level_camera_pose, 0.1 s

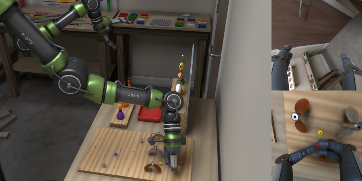R 118 826 797, 0 100 -4, -5 4 100, 2, tips 0 -10 129, 12 10 131, -12 7 130. L -81 600 1486, 76 56 33, -52 83 -22, 126, tips 0 75 145, 12 -74 147, -12 -74 147. Base. Camera 826, -1 53 85, 100 1 0
R530706449500600496495504600002t500500500i500500500m500500500 L480650622576556533448583478126t500500500i500500500m500500500 B500500500

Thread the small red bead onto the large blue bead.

R529704449500600496495504600000t500501500i500498499
